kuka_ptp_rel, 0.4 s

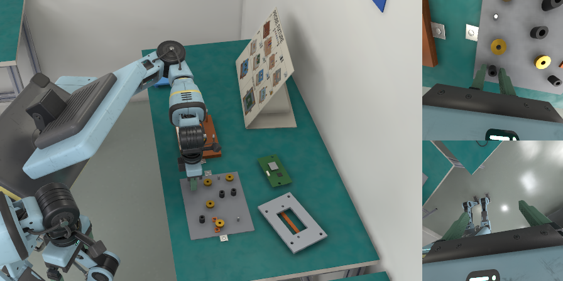R joints 28 131 36 121 142 -91 46, 328 -281 347, 0 0 -100, 0 -100 0, 110. L joints 131 65 -115 129 84 -76 92, 395 288 24, 0 0 -100, 46 -89 0, 28. Torso joints 362. Base. Camera 785 -789 1337, -21 68 -70, 96 29 0

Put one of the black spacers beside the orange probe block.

L: GRIP(0.0)
